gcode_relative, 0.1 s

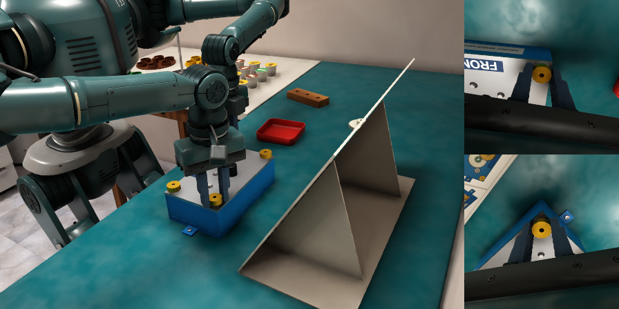R 447 -97 83, -1 0 -100, -52 -86 1, 26. L 350 95 84, 0 0 -100, 13 99 0, 26. Base. Camera 806 -548 487, -50 72 -49, 84 54 -7

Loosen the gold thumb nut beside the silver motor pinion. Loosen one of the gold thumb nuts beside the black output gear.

T1 G91 G1 X0.0 Y0.0 Z0.0 A-0.1 B-0.2 C11.6 S21.1
T2 G91 G1 X0.0 Y0.0 Z0.0 A0.0 B0.0 C11.9 S21.1
